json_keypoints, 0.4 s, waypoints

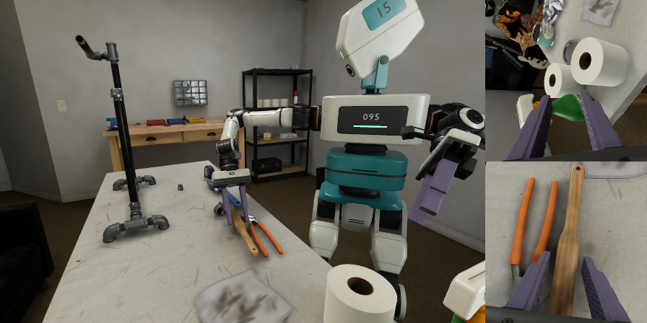R 428 -370 37, 44 37 -82, 64 -77 0, 45. L 567 73 214, 77 -35 -54, -61 -15 -78, 40. Camera 1054 -62 424, -88 -40 -26, -41 91 -2
{"right": {"points": [375.2, -413.5, 135.7, 407.6, -344.5, 37.5, 449.0, -394.7, 37.4]}, "left": {"points": [474.4, 114.8, 278.4, 548.3, 68.4, 190.7, 585.0, 77.2, 237.6]}}

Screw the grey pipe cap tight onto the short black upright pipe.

{"right": {"points": [370.8, -417.4, 160.0, 403.3, -348.5, 61.7, 444.6, -398.7, 61.7]}, "left": {"points": [474.3, 114.8, 278.6, 548.2, 68.4, 190.9, 584.9, 77.2, 237.8]}}
